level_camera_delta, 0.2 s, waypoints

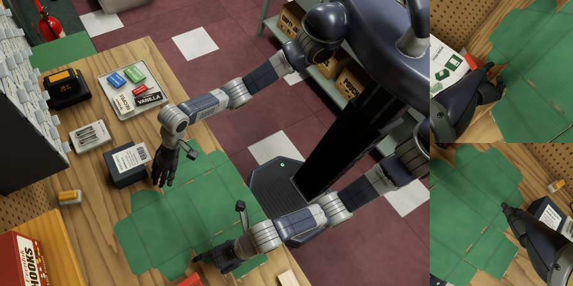R -67 941 415, 41 89 19, -70 44 -56, 28, tips 55 104 74, 26 141 101, 4 154 102, -17 145 97, -40 120 88. L 82 980 138, 17 98 6, 93 -18 31, 0, tips 33 -78 95, 27 -143 97, 5 -40 64, -10 -38 59, -22 -38 54. Base. Camera 1899, 4 88 47, 100 -5 0

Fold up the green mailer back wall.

R499504500500500501499t500500500i501503496m500500500r500500501l499502497 L499503500499499502500t500500501i500500500m500500500r500501500l500500500 B500500500
